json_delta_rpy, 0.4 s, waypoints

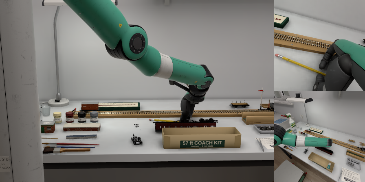R 615 -451 -2, 6 25 -97, 96 -27 -1, 6, tips 25 39 133, 27 78 135, 8 54 93. Camera -833 -239 480, 97 -2 -23, -2 -100 -1

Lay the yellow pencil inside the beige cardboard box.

{"arm": {"position": {"x": -0.1, "y": 0.5, "z": -1.0}, "grip": 0.00, "thumb": {"thumb_x": 0.0, "thumb_y": 5.0, "thumb_z": 0.0}, "index": {"index_x": 0.0, "index_y": -5.0, "index_z": 0.0}, "middle": {"middle_x": 0.0, "middle_y": 0.2, "middle_z": -0.7}}}
